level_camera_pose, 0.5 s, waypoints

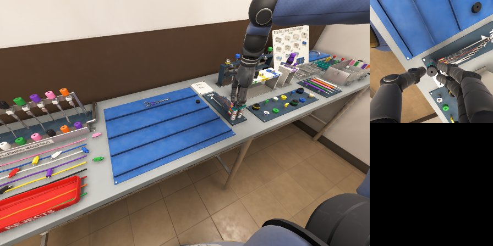R 245 417 571, 0 100 0, 10 0 99, 25, tips 0 -24 177, 15 23 178, -15 23 178. Base. Head -14 44. Camera 538, 0 70 71, 100 0 0
R561604393500600500510500599025t500500500i500500500m500500500 B500500500 E500500

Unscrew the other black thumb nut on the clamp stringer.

R561604393500600500506500600014t500502499i500490500m500492500 E501500
